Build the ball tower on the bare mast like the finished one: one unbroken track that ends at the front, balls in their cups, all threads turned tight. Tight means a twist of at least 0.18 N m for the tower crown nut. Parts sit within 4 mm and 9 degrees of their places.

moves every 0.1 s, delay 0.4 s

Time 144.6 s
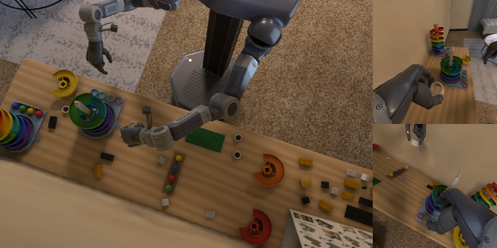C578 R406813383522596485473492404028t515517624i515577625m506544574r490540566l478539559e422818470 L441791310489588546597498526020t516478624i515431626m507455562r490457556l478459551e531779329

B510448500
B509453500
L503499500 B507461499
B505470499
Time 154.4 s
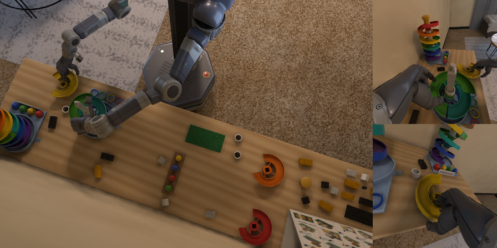C578 R344876395511598482422497437031t515515624i515579625m506544574r490540566l478539559e411843477 L385818325491589545597497526027t515483625i515424626m506457574r490460566l478461560e478789349

Ri500494500
Rt500502500i500496500
Rt501509498i501489497m500500498r500500498l501500499
Rt501517496i502483495m500500497r500500497l501501497
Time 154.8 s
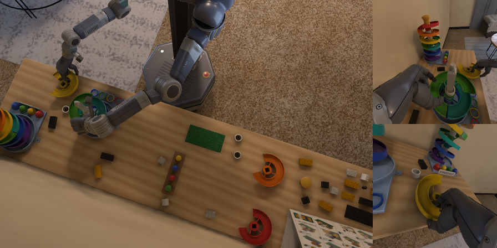C578 R344876395511598481422497437022t515521624i515573626m506544574r490540566l478539559e411843477 L385818325491589545597497526027t515483625i515424626m506457574r490460566l478461560e478789349

Rt502520495i503481494m500500497
R501498501t502521495i503481495m500500497r500500497
R501491501m500500497r500500497l501500498e493497504
R501482501m500500497l500500498
R498472502500503500500m500500497r500500497l500500498
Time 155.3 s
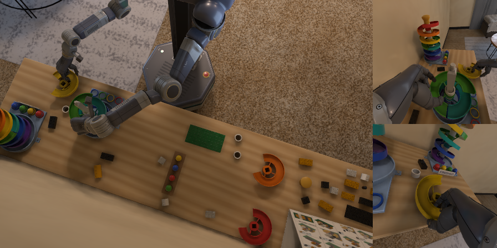C578 R344876395511598482422497437020t515522624i515570625m506544572r490540564l479539557e411843477 L385818325491589545597497526027t515483625i515424626m506457574r490460566l478461560e478789349

R493464504500506500500m500500497l500500498
R486459508500511501500m500500497r500501497l500501498
R481457510500515500500e470488503
R479458511500517500500m500500497r500501498l500501498e466485502
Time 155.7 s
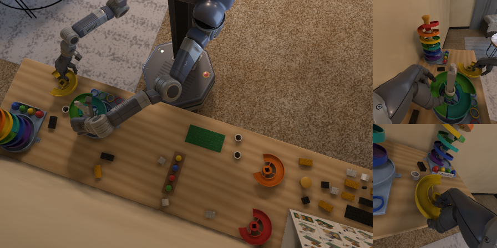C578 R344871395511598482422497438019t515522624i516570625m506544568r490540561l479540555e409842478 L385818325491589545597497526027t515483625i515424626m506457574r490460566l478461560e478789349

R478460512500518500500
R477461512500518500500
R477461511500518500500m500501499r499501499l500501499
R478461511500518501500
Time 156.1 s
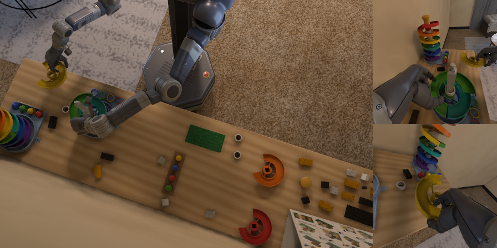C578 R337853398507598480411497454019t515522624i516570625m506544565r490541558l478541553e399839479 L385818325491589545597497526027t515483625i515424626m506457574r490460566l478461560e478789349

R478461511500518501500e468476493
R478461512500518500500r500502499
R478461512500518500500
R478462511500517500500
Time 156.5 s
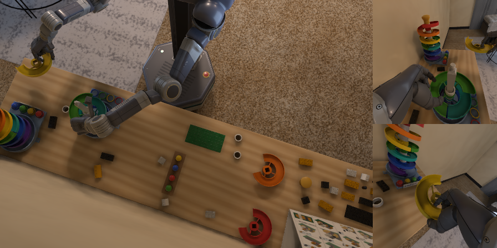C578 R326836403501598479402497480020t515522624i516570625m506544563r490542556l478542551e385831478 L385818325491589545597497526027t515483625i515424626m506457574r490460566l478461560e478789349

R478461511501517500500
R478461512501518500500e475467487
R478461512500518501500e478466488
R478461511500518501500e481466486
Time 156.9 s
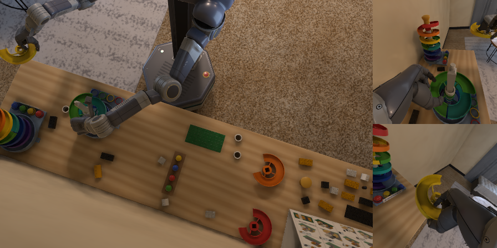C578 R317821408496598479400497505020t515522624i516570625m506545563r490543556l478542551e372820474 L385818325491589545597497526027t515483625i515424626m506457574r490460566l478461560e478789349

R479463511500517501500e483465485
R483469509500514500500
R488476507500511500500
R494486504500506501500
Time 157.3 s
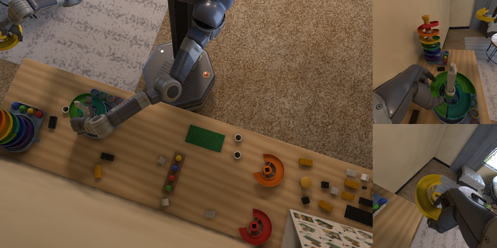C578 R304802413490598481406497535020t515522624i516570625m506545563r490543556l478542551e361806468 L385818325491589545597497526027t515483625i515424626m506457574r490460566l478461560e479789349

hold
hold
hold
B500502500
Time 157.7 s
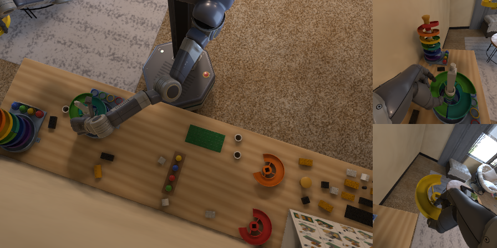C578 R297790417487598484415497552020t515522624i516570625m506545563r490543556l478542551e355793463 L385818325491589545597497526027t515483625i515424626m506457574r490460566l478461560e479789349

B500507500
B500515500
B500523500
B501531500
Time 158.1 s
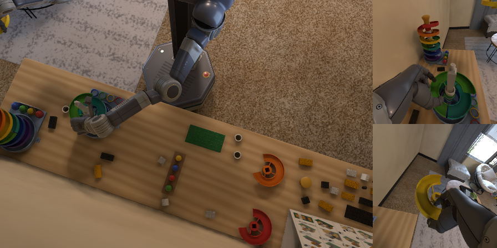C578 R297790417486598484415497553020t515522624i516570625m506545563r490543556l478542551e355793463 L385818325491589545597497526027t515483625i515424626m506457574r490460566l478461560e479789349

B501538500
B501544500
B501550500
B501555500
